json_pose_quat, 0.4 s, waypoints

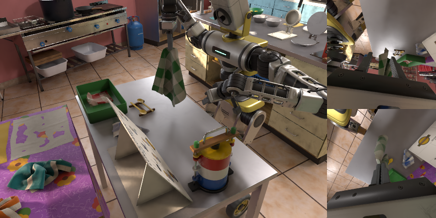R 316 -123 370, 0 0 -100, 72 70 0, 2. L 298 155 208, -13 -69 -71, 98 -18 0, 51. Base. Camera 920 800 757, -43 -71 -56, -84 53 -4
{"right": {"position": [0.316, -0.123, 0.370], "rotation": [0.001, -0.389, -0.921, 0.000], "gripper": 0.002}, "left": {"position": [0.298, 0.155, 0.208], "rotation": [0.244, 0.711, 0.591, -0.294], "gripper": 0.051}, "base": [0.000, 0.000, 0.000]}

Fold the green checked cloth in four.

{"right": {"gripper": 0.000}}
